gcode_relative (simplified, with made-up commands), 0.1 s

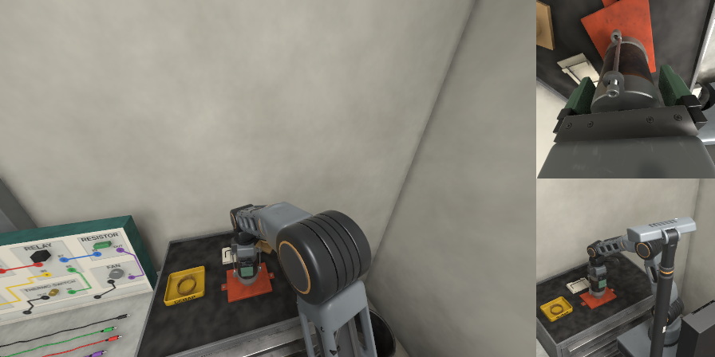R 470 105 126, 0 0 -100, -99 14 0, 94. Base. Camera 29 143 673, 86 -23 -46, -25 -97 0

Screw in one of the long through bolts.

G91 G1 X0.0 Y0.0 Z2.4
